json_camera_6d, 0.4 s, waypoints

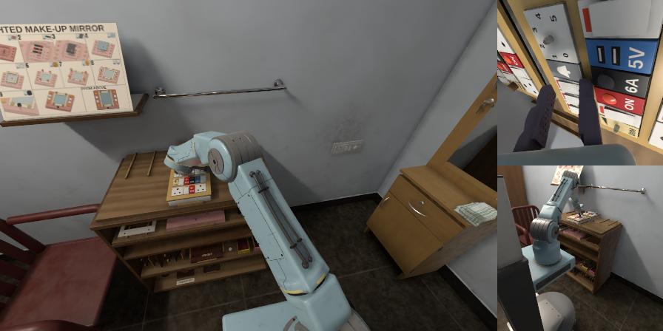R -265 36 865, -11 32 94, 17 94 -30, 28. Base. Head -11 40. Camera 1436, 0 -77 -64
{"arm": {"position": [-0.265, 0.036, 0.865], "rotation": [0.980, -0.125, 0.152, 0.166, 0.940, -0.298], "gripper": 0.028}, "base": [0.000, 0.000, 0.000], "head": [-0.186, 0.694]}

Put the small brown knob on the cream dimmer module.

{"arm": {"position": [-0.244, 0.013, 0.859], "rotation": [0.981, -0.125, 0.151, 0.167, 0.937, -0.307], "gripper": 0.028}, "base": [0.000, 0.001, 0.000], "head": [-0.189, 0.694]}
